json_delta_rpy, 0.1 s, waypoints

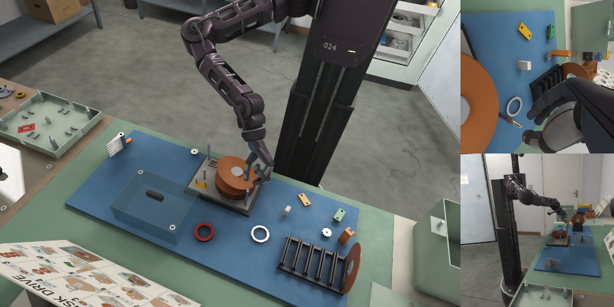R 500 -118 151, 63 -17 -75, -8 96 -28, 13, tips 12 27 104, 19 52 106, 6 53 105, -8 34 55, -18 33 50. Base. Camera 987 -20 799, -63 -22 -74, -37 93 5

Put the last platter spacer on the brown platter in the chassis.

{"arm": {"position": {"x": 33.5, "y": 29.4, "z": -2.3}, "rotation": {"roll": 10.2, "pitch": 16.1, "yaw": -20.0}, "grip": 0.18, "thumb": {"thumb_x": 0.1, "thumb_y": -0.2, "thumb_z": 0.5}, "middle": {"middle_x": -0.1, "middle_y": 0.6, "middle_z": 0.2}, "ring": {"ring_x": -0.1, "ring_y": 0.4, "ring_z": -1.1}, "little": {"little_x": 0.2, "little_y": 0.0, "little_z": 0.1}}, "base": {"forward": -0.1, "left": -0.4, "turn_left": 0.0}}
